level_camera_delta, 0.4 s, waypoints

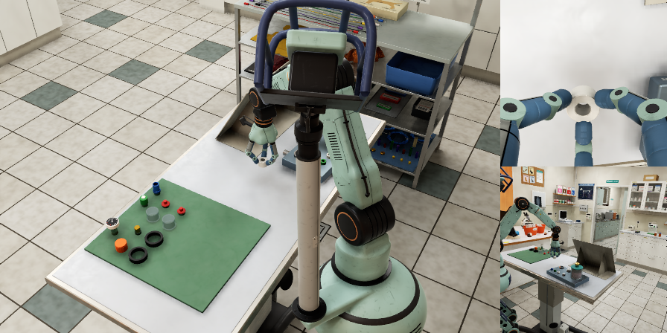R 41 1128 1379, 0 100 0, 95 0 32, 27, tips 0 -22 146, 18 10 146, -19 11 146. Base. Camera 1225, 0 64 76, 100 0 0

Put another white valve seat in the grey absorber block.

R596496564501499499486t500510496i487493494m512493495 B500500500
